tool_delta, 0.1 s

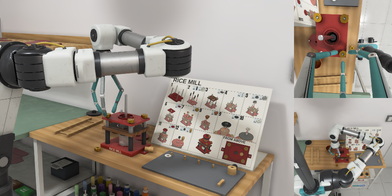R -150 324 1167, 5 100 0, -89 4 -45, 42, tips 0 -27 199, 24 14 199, -24 13 199. Base. Camera 471, 1 22 97, 100 -2 0

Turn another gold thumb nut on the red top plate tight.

R501500497500500500499t500500500i500500500m500500500 B500500500
